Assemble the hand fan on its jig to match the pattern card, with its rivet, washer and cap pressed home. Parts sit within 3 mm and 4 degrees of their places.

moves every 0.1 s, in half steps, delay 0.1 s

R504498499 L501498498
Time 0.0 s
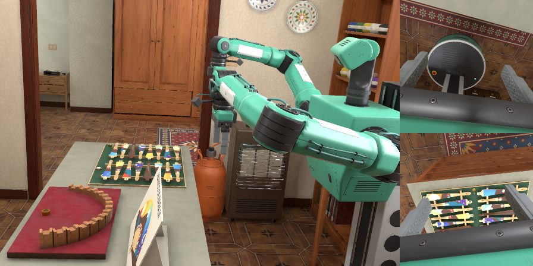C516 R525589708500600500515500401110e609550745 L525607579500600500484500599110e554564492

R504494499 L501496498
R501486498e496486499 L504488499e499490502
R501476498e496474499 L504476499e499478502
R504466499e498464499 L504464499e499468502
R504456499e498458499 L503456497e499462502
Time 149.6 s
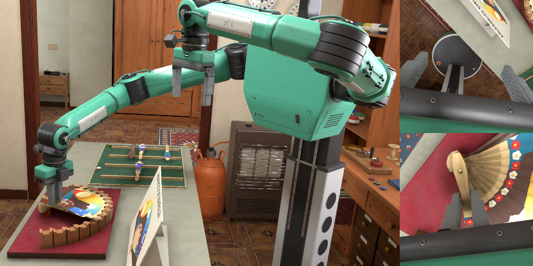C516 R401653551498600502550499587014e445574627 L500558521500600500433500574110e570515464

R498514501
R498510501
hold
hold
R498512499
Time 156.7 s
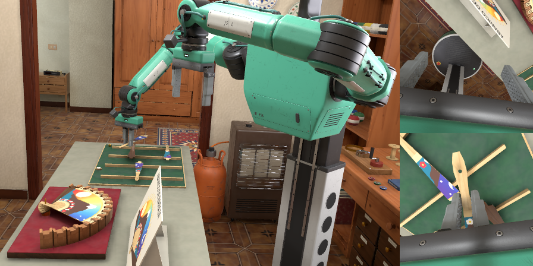C516 R434644674500600501412499547014e484532720 L500558521500600500433500574110e570515464

R464502381500548500500
R464502379500548500500
R463504384500546500500
R465504383500548500500
R465504383501548502500
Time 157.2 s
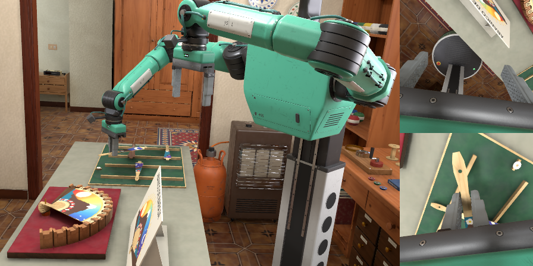C516 R425644641500600502442498581014e467547706 L500558521500600500433500574110e570515464

R462502380499548502500
R462502382498548501500e446544420
R464504381500548500500e448538413
R464502381501548502500
R464504379500548500500
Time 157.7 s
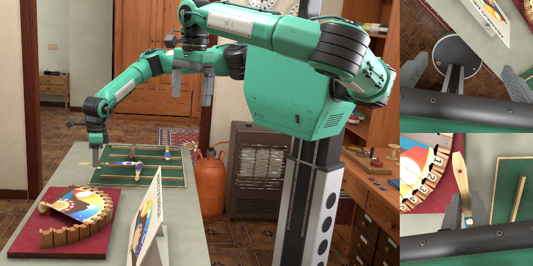C516 R415644608499600502485498599014e452560682 L500558521500600500433500574110e570515464

R462504382500548500500
R462502380499548502500
R464504381499548502500
R464504381501548502500
R464504381501546502500
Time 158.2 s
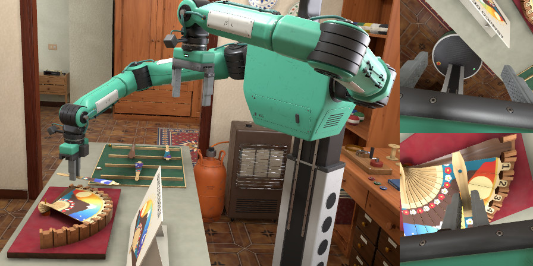C516 R406644574499600502531498595014e444569651 L500558521500600500433500574110e570515464

R464504388499544502500
R468506401499540502500
R475520426499530502500
R484534457501518502500
R489540482500508500500
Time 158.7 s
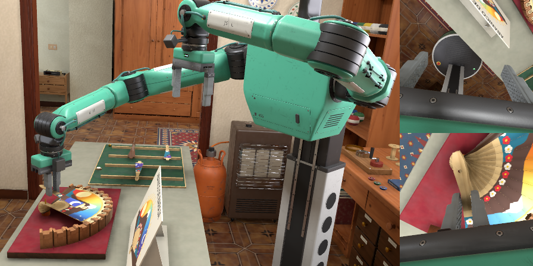C516 R399646548499600503562499578014e446573624 L500558520500600500433500574110e570515464

R493536496
R496522501
R498510501
hold
hold
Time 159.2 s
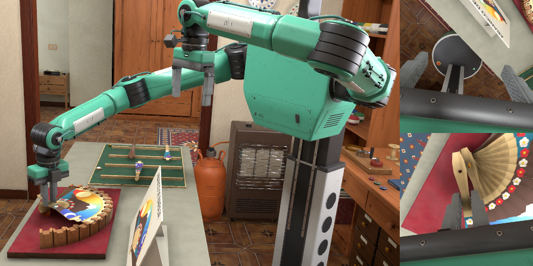C516 R398652547499600503564499577014e447575621 L500558521500600500433500574110e570515465

R502506508
R506508513
R506508513
R502508508
R499510502
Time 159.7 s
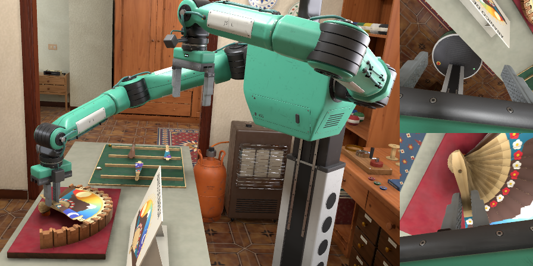C516 R400653549499600503564499577014e446575625 L500558521500600500433500574110e570515464

R498512501
R498512499
R496512499
R496510501
hold
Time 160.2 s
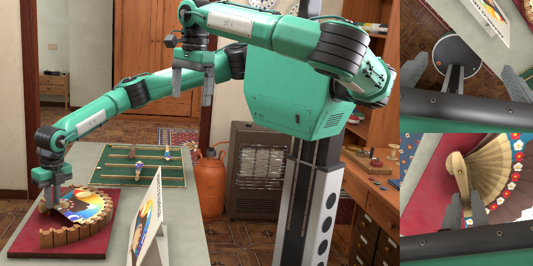C516 R400655550499600503564499577014e447576625 L500558521500600500433500574110e570515464

hold
R496508499
R496512499
hold
R498506501500500500510
